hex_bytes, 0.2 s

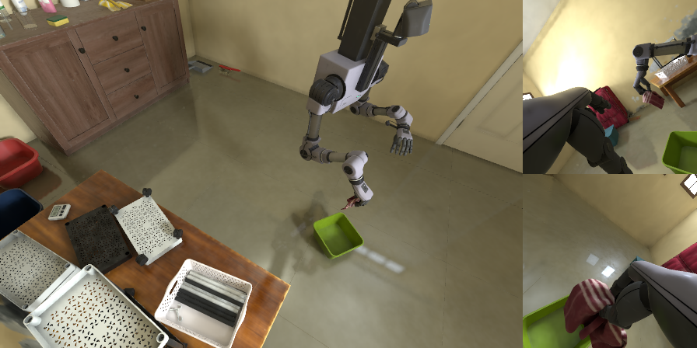R 560 965 669, 0 100 1, 78 1 -62, 0, tips 17 36 125, 21 53 126, 5 49 126, -11 47 122, -28 48 109. L 812 881 952, -19 79 -58, 24 61 75, 96, tips 15 12 123, 26 -105 124, 5 -106 125, -16 -106 122, -40 -102 103. Base. Camera 1426, 6 76 64, 100 -8 0

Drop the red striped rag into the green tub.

827822A4A800800800FFF800800800800800800800800800800800800800800800800800800800800800000800800800800800800800800800800800800800800800800800800
